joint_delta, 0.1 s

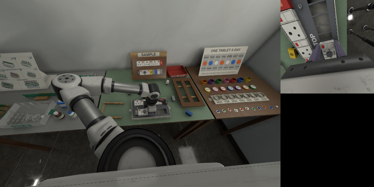R joints -49 96 107 137 98 74 1, 544 -94 48, 0 0 -100, -100 -1 0, 44. Torso joints 666. Base. Head -4 53. Camera 243 -5 650, 61 -5 -79, -8 -100 0

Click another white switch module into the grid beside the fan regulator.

R505489523493520491498490 B500500500 E499500
